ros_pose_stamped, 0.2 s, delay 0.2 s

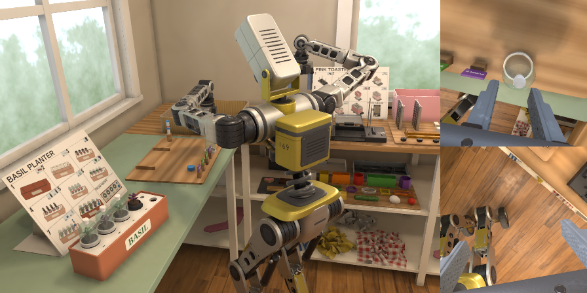R 281 -350 1116, 0 0 -100, 0 -100 0, 110. L 527 -3 945, 0 0 -100, 66 -75 0, 36. Base. Camera -925 927 1583, 76 -52 -39, -58 -81 -6
right_pose: {position: {x: 0.2812, y: -0.3505, z: 1.1162}, orientation: {x: -1.000, y: 0.000, z: 0.000, w: 0.000}}
right_gripper: {position: 0.1100}
left_pose: {position: {x: 0.5265, y: -0.0030, z: 0.9449}, orientation: {x: -0.935, y: -0.355, z: 0.002, w: 0.002}}
left_gripper: {position: 0.0363}
base: {forward: 0.0000, left: 0.0000, turn_left: 0.000}

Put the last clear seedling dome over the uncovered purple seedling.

right_pose: {position: {x: 0.2810, y: -0.3499, z: 1.1164}, orientation: {x: -1.000, y: 0.000, z: 0.000, w: 0.001}}
left_pose: {position: {x: 0.5326, y: -0.0088, z: 0.9359}, orientation: {x: -0.933, y: -0.359, z: -0.002, w: -0.001}}
